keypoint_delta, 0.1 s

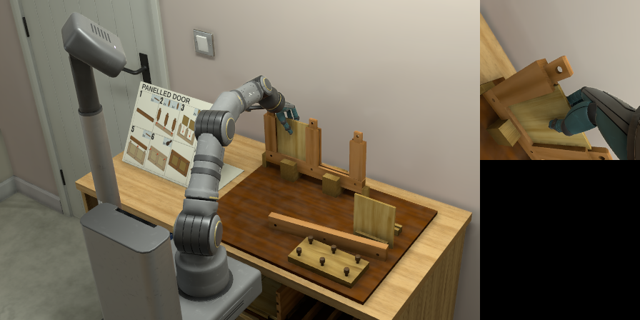R 91 1086 1853, 25 96 -14, 57 -3 82, 1, tips 13 32 105, 20 46 105, 5 46 105. Base. Camera 1269, -3 54 84, 100 6 0

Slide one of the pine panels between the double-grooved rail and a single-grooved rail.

R500500500497499496503499504t500499500i500502500m500502500 B500500500
